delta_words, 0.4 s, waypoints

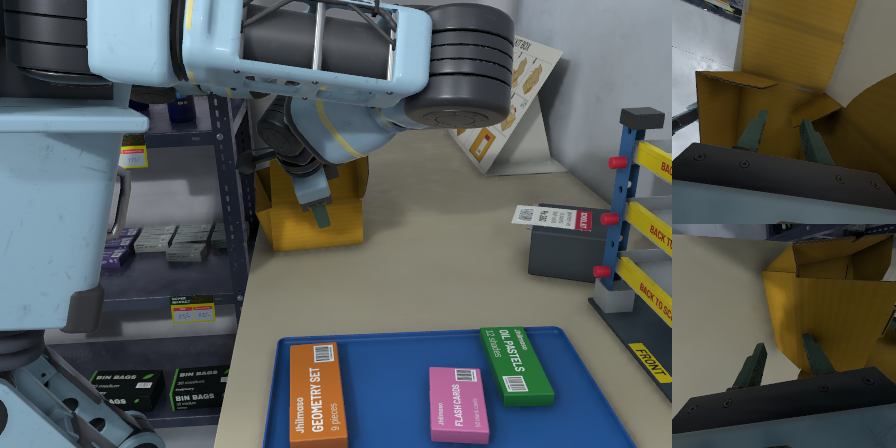R -44 362 912, 12 82 56, -22 -53 82, 50. L -69 368 1137, 1 100 1, 99 -1 14, 46. Base. Camera 454, -2 40 92, 100 5 0

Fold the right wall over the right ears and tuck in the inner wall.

R left 4 down 6 away 21 tipnear 16 cw 4 tipright 3 open 1 L left 3 down 8 near 2 tipnear 1 tipleft 1 close 1 B500500500
